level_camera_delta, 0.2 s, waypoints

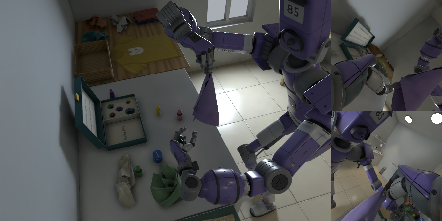R 119 529 693, 24 94 -25, 64 -35 -69, 0, tips 14 41 124, 17 52 126, 6 45 63, -10 43 56. L 53 755 604, 51 0 86, 86 0 -51, 15, tips 15 -26 125, 15 -68 126, 6 -43 74, -10 -40 66. Base. Camera 971, -3 72 69, 100 5 0

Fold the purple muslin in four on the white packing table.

R500500500500500500501t503510497i502490496m500500501r500499500 L500500500500500500501t500499500i500500500m500500500r500500500 B500500500
